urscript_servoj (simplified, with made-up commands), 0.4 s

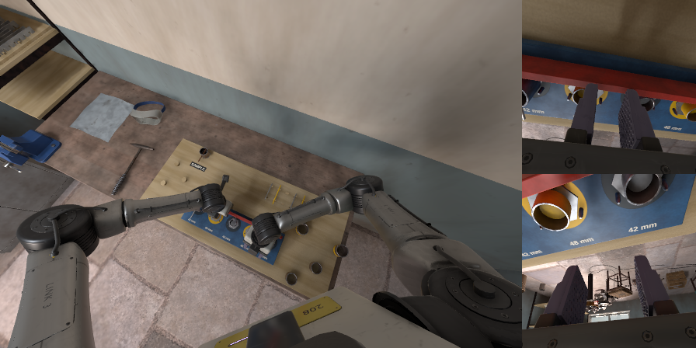R joints 36 27 -91 119 49 -72 140, 207 8 104, -24 32 -92, -76 -65 -2, 52. L joints 70 26 -116 104 61 -64 46, 390 87 97, -1 1 -100, -69 -72 0, 26. Torso joints 557. Base. Head -19 69. Camera 213 -18 830, 34 -12 -93, -33 -95 0
right: servoj([0.6245, 0.4626, -1.5934, 2.0749, 0.8571, -1.2569, 2.4399])
right: rq_move(114)
left: servoj([1.2132, 0.4453, -2.0168, 1.8137, 1.0690, -1.1124, 0.8031])
left: rq_move(185)
set_torso([0.557])
set_base([0.000, 0.000, 0.0000])
set_head([-0.3311, 1.2012])

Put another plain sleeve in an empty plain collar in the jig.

right: servoj([0.5125, 0.5172, -1.8112, 2.3100, 0.4538, -1.5440, 2.6444])
left: servoj([1.1550, 0.1639, -1.9617, 1.6221, 1.1067, -1.1761, 0.8748])
set_torso([0.558])
set_base([0.000, 0.000, 0.0001])
